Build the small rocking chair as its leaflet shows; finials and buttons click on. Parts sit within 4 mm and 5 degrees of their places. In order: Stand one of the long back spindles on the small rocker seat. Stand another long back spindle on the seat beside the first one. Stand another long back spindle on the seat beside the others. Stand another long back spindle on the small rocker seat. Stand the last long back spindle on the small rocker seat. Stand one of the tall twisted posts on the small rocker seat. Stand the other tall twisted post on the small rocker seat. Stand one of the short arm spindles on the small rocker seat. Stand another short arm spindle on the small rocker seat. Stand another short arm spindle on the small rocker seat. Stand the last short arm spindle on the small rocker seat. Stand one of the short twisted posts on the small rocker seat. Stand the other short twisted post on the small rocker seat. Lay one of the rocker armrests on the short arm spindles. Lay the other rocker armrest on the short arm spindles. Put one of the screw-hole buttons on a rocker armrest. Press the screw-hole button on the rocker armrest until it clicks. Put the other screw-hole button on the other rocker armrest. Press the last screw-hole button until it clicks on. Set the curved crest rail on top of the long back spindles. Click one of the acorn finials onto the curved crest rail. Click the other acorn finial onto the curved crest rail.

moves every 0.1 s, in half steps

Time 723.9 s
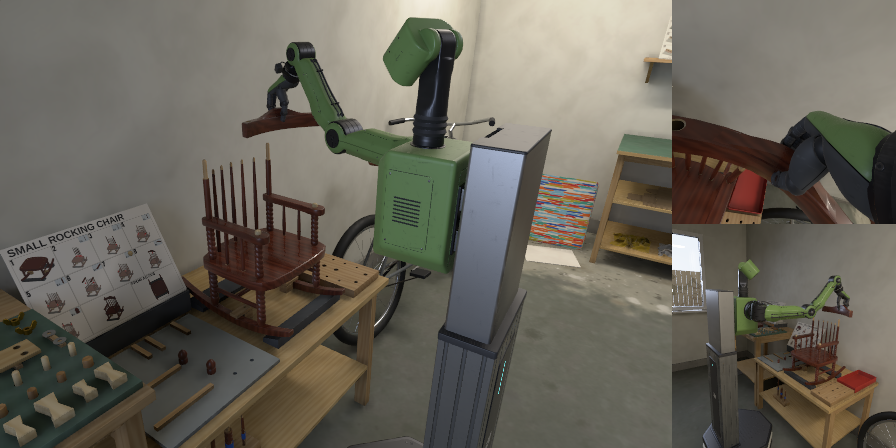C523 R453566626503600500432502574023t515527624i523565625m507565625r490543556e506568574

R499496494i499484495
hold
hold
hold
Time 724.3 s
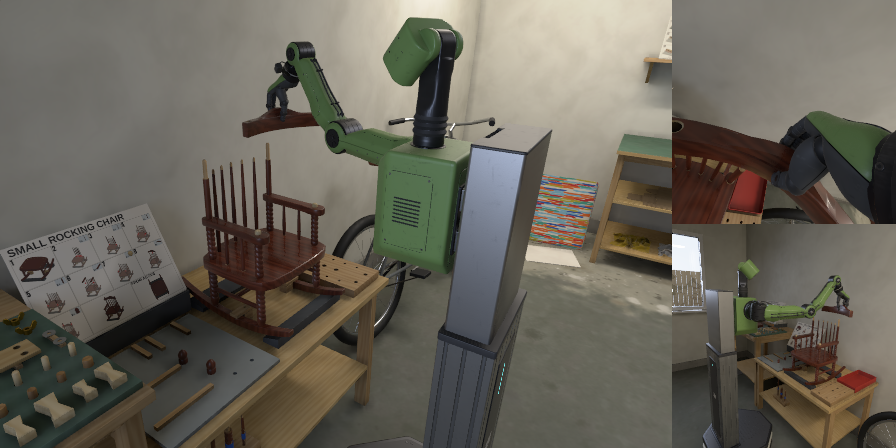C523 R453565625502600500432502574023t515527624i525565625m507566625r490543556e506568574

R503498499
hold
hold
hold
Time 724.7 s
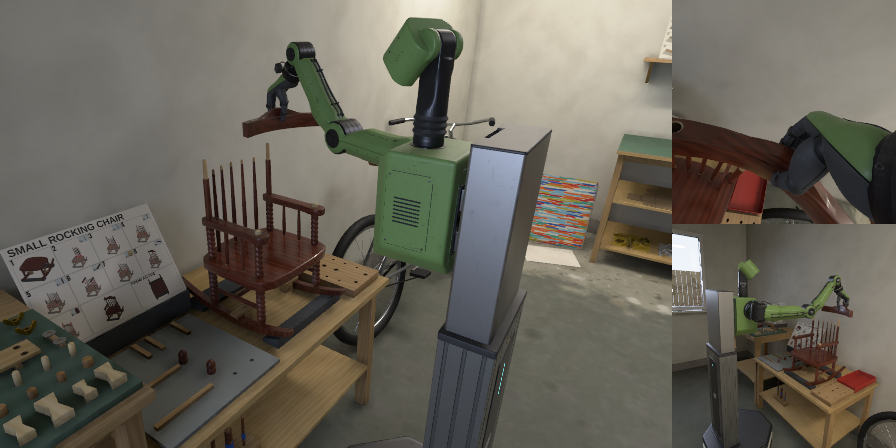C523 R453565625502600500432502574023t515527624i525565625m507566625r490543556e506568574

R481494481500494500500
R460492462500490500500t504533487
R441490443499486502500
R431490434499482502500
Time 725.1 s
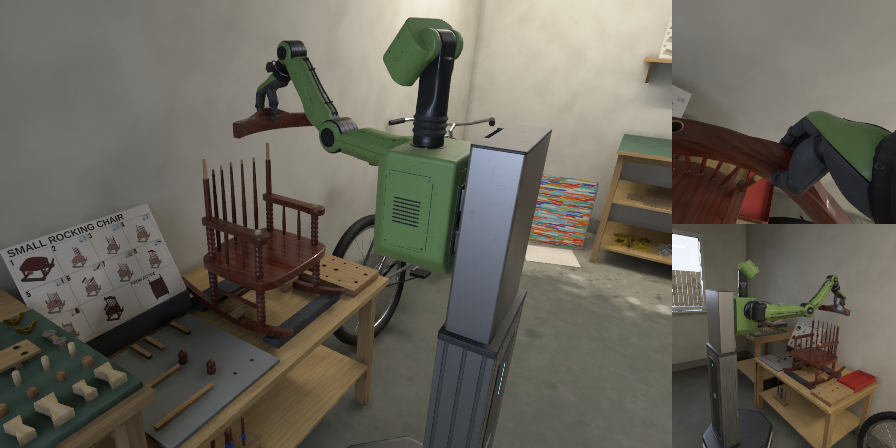C523 R444564617502600499426502568023t516527624i525565625m507565625r490543556e502567570

R426492431499480502500
R425498432499482502500
R424504437501484503500
R427514444501486503500
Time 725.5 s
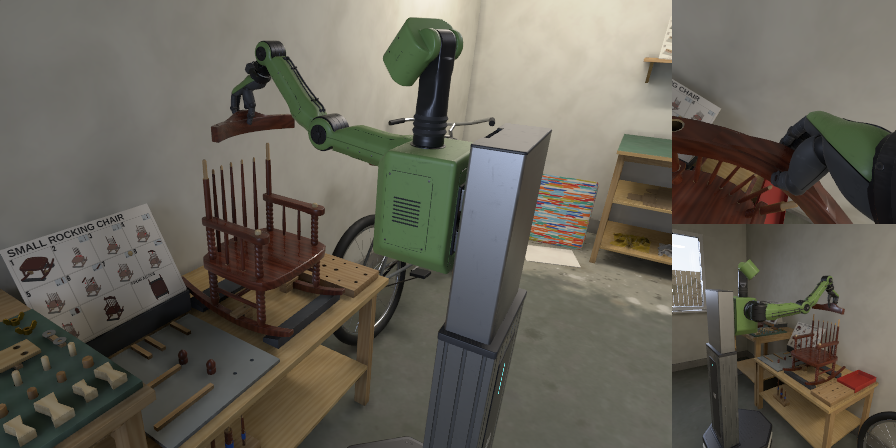C523 R428565603501600500418501557023t516527624i525565625m507565625r490543556e495563562

R436526459499490502500
R449536476499494502500
R468534494
R482528503
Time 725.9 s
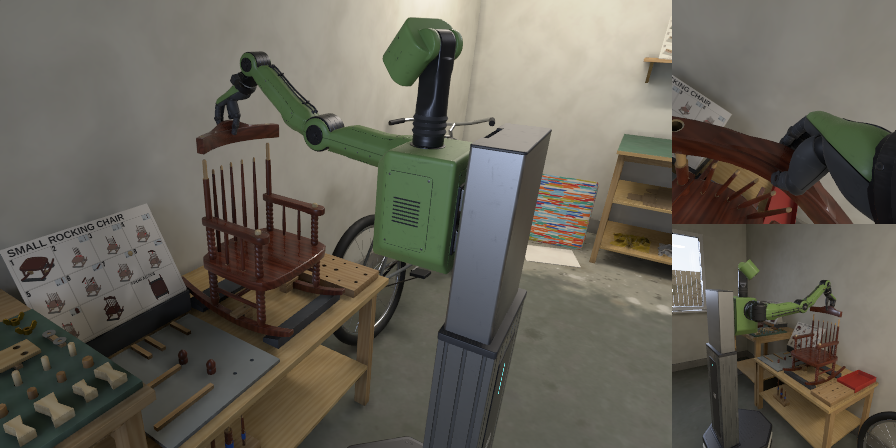C523 R418572600500600499416501554023t516527624i525565625m507565625r490543556e492563557

R493512503
R498502499
hold
hold
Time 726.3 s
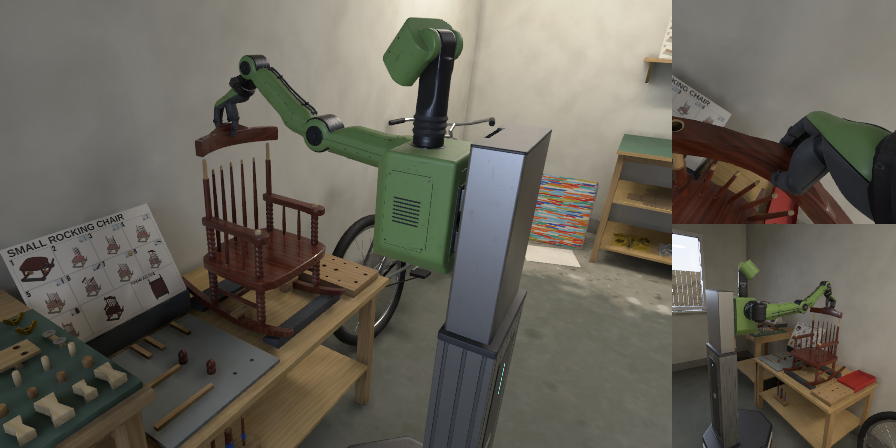C523 R417574600500600499416500554023t516527624i525565625m507565625r490543556e492563557

R503502499501498498500
R504508500
R504512500503498499500
R503516499
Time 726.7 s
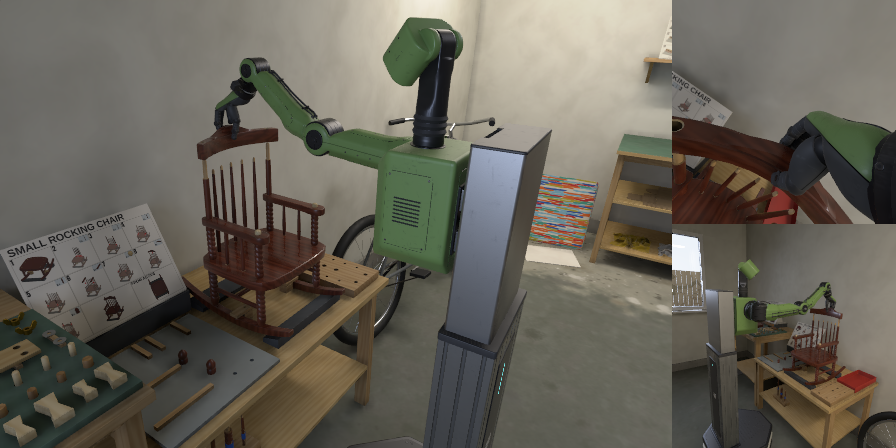C523 R418576600500600500415500553023t516527624i525565625m507565625r490543556e492566557

R501520498
R501520498t505533486m498484493
R501510498
hold
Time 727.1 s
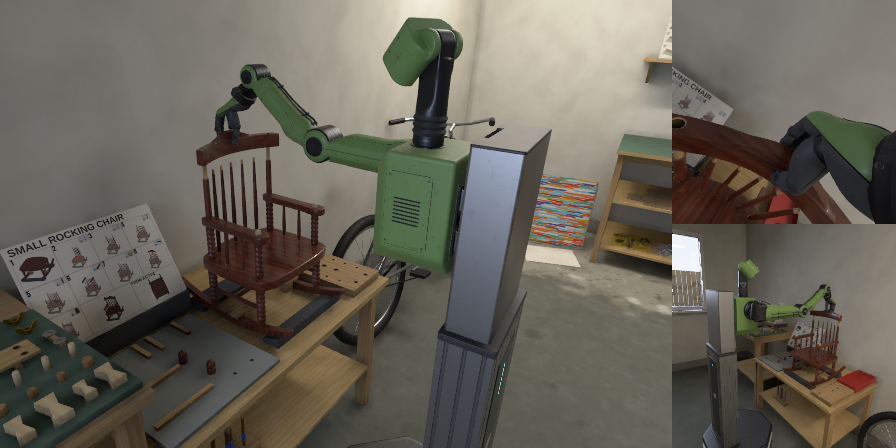C523 R418580600500600501415500553023t517527624i525566625m506565625r490543556e492570557

R501498498
hold
R500500500
R500510500
R500524500501498498500
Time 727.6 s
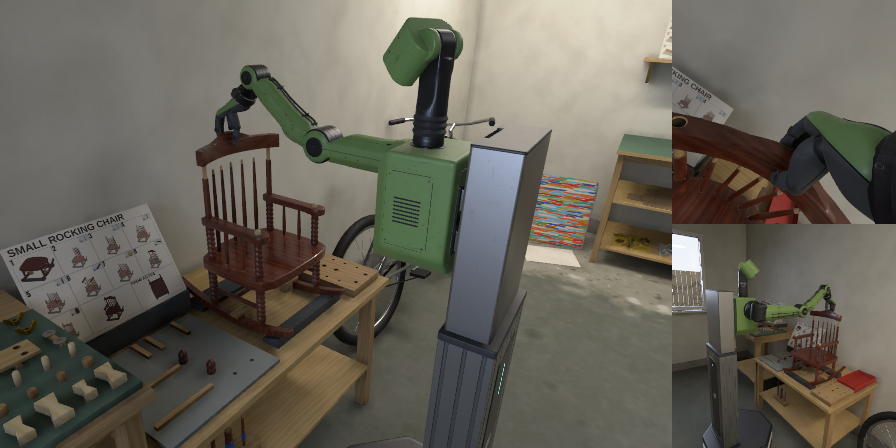C523 R418581600500600501415500553023t517527624i525566625m506565625r490543556e492571557

R498530499
R499530497
R501524498
R501522498t503533487
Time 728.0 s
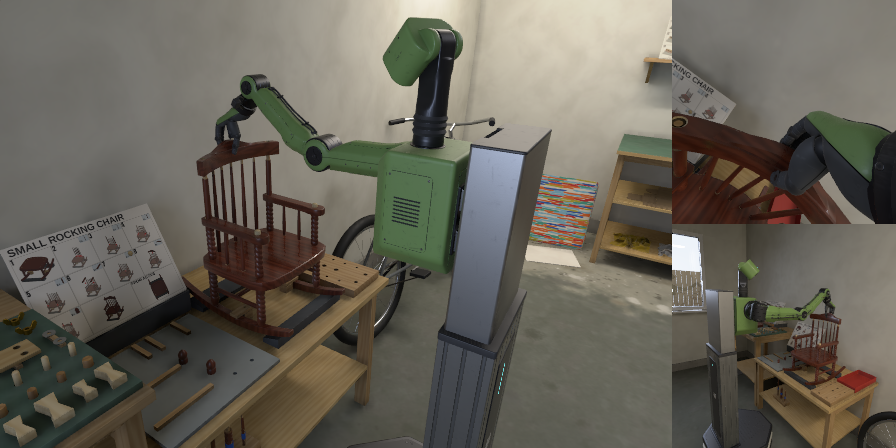C523 R418588600501600501415500552023t517527624i525566625m506565625r490543556e492577557

R501518498
R501518498
R500510500
hold
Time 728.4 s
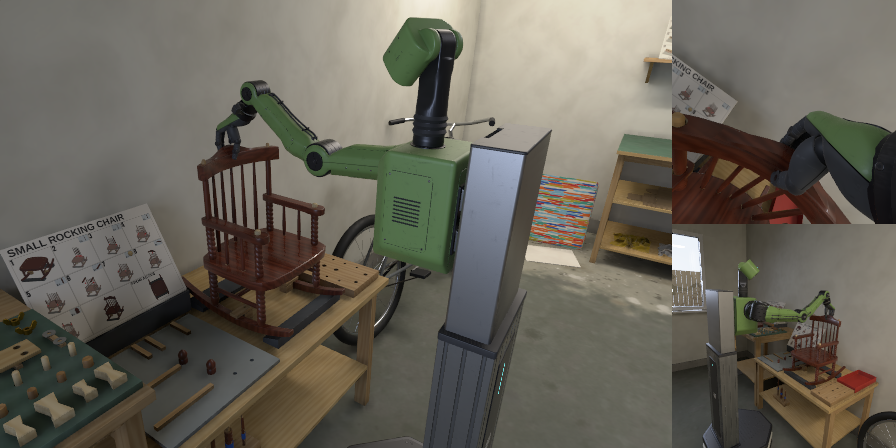C523 R417591600501600501415500552023t517527624i525566625m506565625r490543556e493580557

hold
R502502501t501517495i498491498m500492497
Rt500501500i500499500m500499500
Rt500499500i500501500m500501500
R501502498t500498500i500503500m500503500
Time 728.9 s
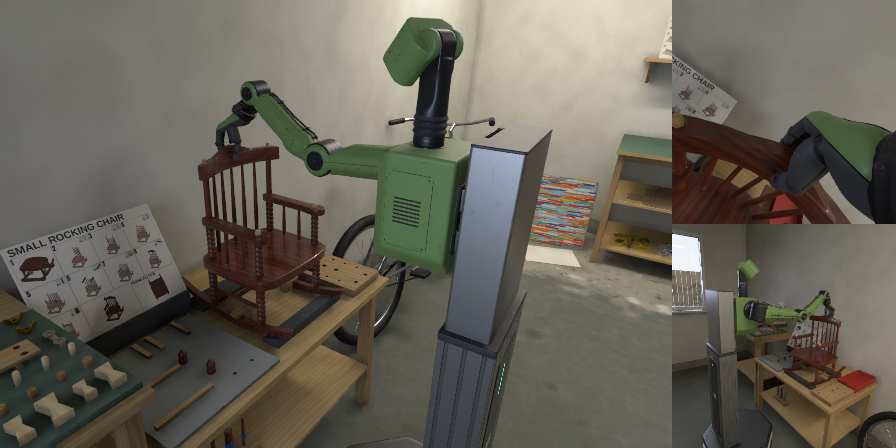C523 R418591600501600501415500552027t516525624i524567626m506566626r490543556e493580557

Rt500497500i500504500m500504500
Rt500493500i500508500m500508500r500499502
Rt499489500i500510500m500511500r500498506
Rt499492500m500508500r500497507
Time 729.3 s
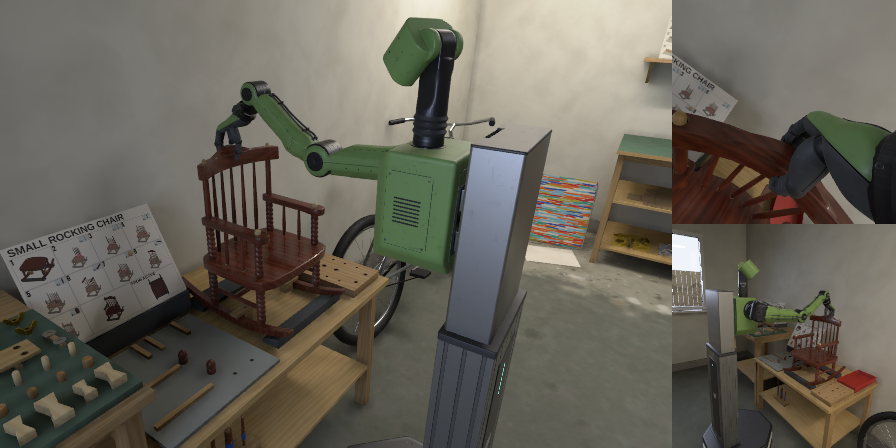C523 R418591600501600501415500552038t516520624i524573626m506573626r490543557e493580557

Rt499496500r500498506
Ri499501500r500499504
Rr500500503
hold
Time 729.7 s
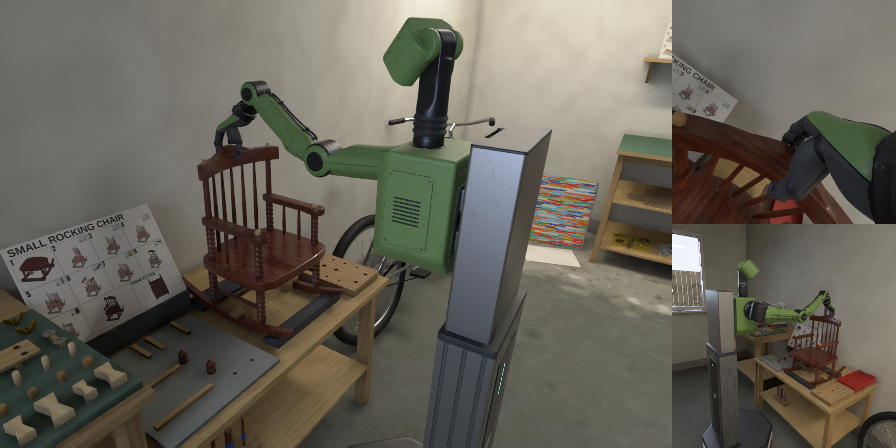C523 R418591600501600501415500552050t515514624i524579626m506579626r490540565e493580557

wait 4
R499500502
hold
hold
hold
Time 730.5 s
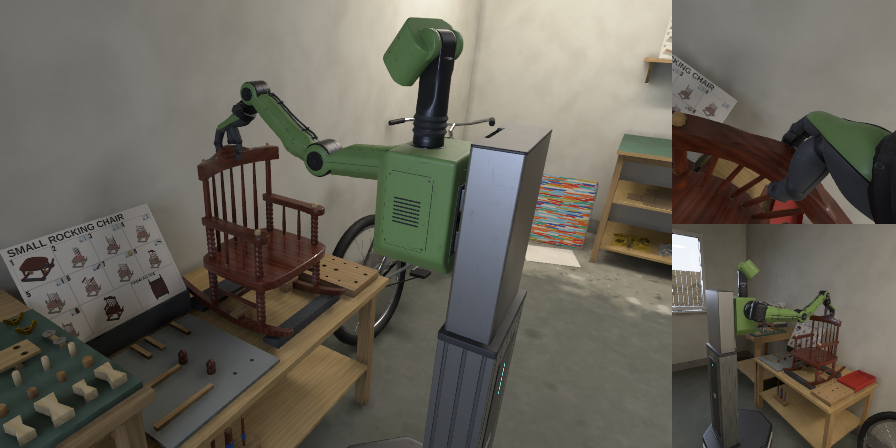C523 R418591600501600501415500552050t515514624i523579626m506579626r490540566e493580557

R498472499
R501442498t500501500m500499500
R507426493503498502500t500507499i500496499m500496499
R515434488504498505500t500502500i500498500m500498500
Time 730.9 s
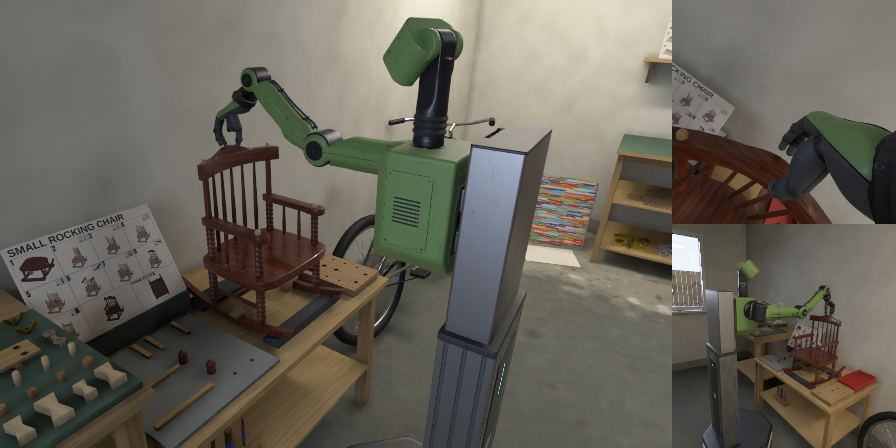C523 R419580599500600502414499551044t515518624i523577625m506577625r490540566e492573557

R521454482505498508500t500508499i500495499m500495499r500500499
R526478478505498508500t500498500i501500500m500501500r500500501
R531498475506498509500i500501500m500501500
R536506471506498509500r500500501
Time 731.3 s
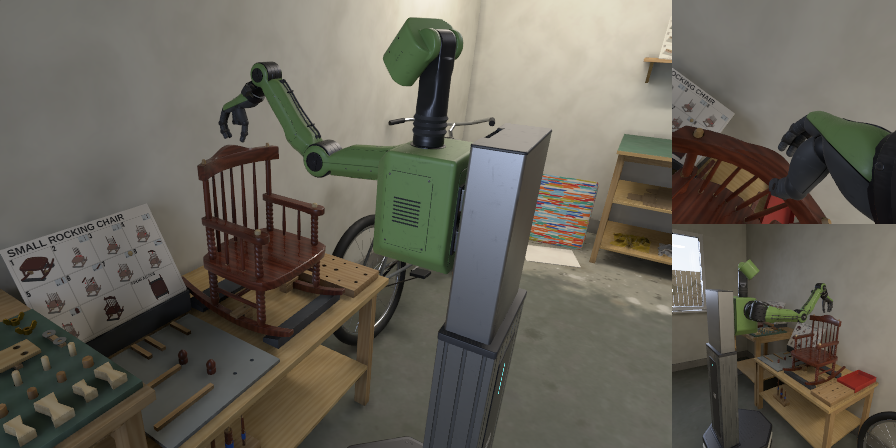C523 R424576595493600507414491550044t515518624i524576625m506576625r490540566e493580556

R539516466506498509500
R540526464506496509500
R542542460506496509500
R544556457505496508500
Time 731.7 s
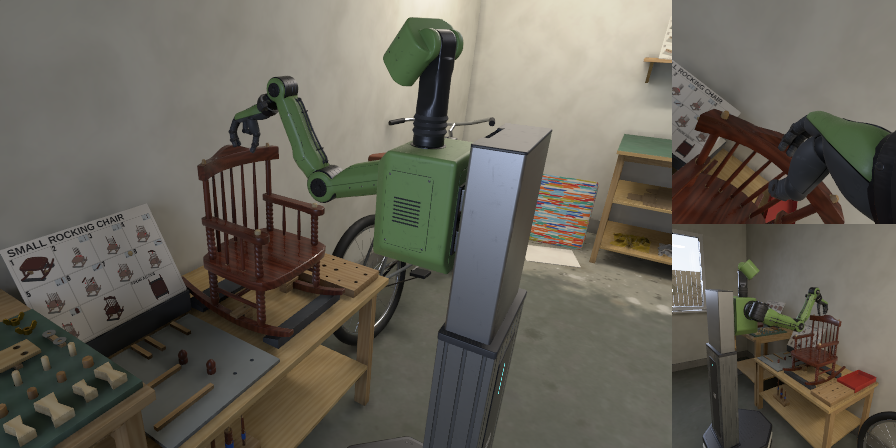C523 R433582587485598512414481547045t515517624i523577625m506577625r490540566e495597553

R543572456504494505500
R541584455502494501500
R537594457499494497500
R530598460496494495500
